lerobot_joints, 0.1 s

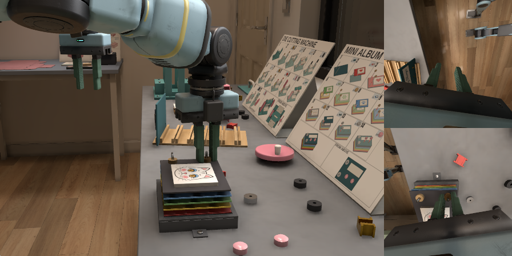R joints 115 13 -109 60 -82 73 125, 617 -107 79, 1 -1 -100, 98 20 0, 16. L joints 120 46 -96 132 -90 86 157, 367 165 175, 1 0 -100, -95 32 -1, 34. Torso joints 417. Base. Camera 502 -850 348, 11 96 -27, 99 -12 0
{"right_j1.pos": 114.6, "right_j2.pos": 12.8, "right_j3.pos": -109.2, "right_j4.pos": 60.4, "right_j5.pos": -81.7, "right_j6.pos": 72.9, "right_j7.pos": 125.2, "right_grip.pos": 14, "left_j1.pos": 120.2, "left_j2.pos": 45.5, "left_j3.pos": -96.2, "left_j4.pos": 131.9, "left_j5.pos": -90.0, "left_j6.pos": 85.6, "left_j7.pos": 157.2, "left_grip.pos": 31, "t1.pos": 416.9, "forward.pos": 0.0, "left.pos": 0.0, "turn_left.pos": 0.0}

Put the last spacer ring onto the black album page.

{"right_j1.pos": 114.6, "right_j2.pos": 12.8, "right_j3.pos": -109.2, "right_j4.pos": 60.5, "right_j5.pos": -81.7, "right_j6.pos": 72.9, "right_j7.pos": 125.2, "right_grip.pos": 31, "left_j1.pos": 120.2, "left_j2.pos": 45.6, "left_j3.pos": -96.2, "left_j4.pos": 131.9, "left_j5.pos": -90.0, "left_j6.pos": 85.6, "left_j7.pos": 157.2, "left_grip.pos": 20, "t1.pos": 416.9, "forward.pos": 0.0, "left.pos": 0.0, "turn_left.pos": 0.0}
